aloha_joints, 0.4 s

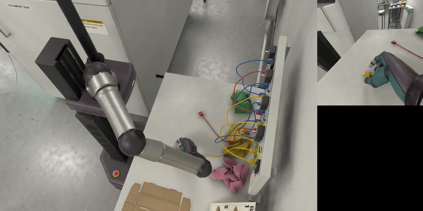R joints 44 92 40 64 -22 87 -85, 397 -91 31, -71 -2 -71, -3 100 0, 19, tips 15 23 124, 15 71 125, 7 43 74, -10 40 66, -21 39 60. Torso joints 806. Base. Camera 635 -531 1276, -27 45 -85, 94 30 -14
[0.773, 1.598, 0.700, 1.124, -0.377, 1.512, -1.486, 0.19, 0.015, 0.023, 0.124, 0.015, 0.071, 0.125, 0.007, 0.043, 0.074, -0.010, 0.040, 0.066, -0.021, 0.039, 0.060, 0.806, 0.000, 0.000, 0.000]

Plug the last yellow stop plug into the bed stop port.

[0.777, 1.644, 0.715, 1.095, -0.413, 1.507, -1.486, 0.19, 0.015, 0.023, 0.124, 0.015, 0.070, 0.125, 0.007, 0.044, 0.074, -0.010, 0.040, 0.066, -0.021, 0.039, 0.060, 0.806, 0.000, 0.000, 0.000]
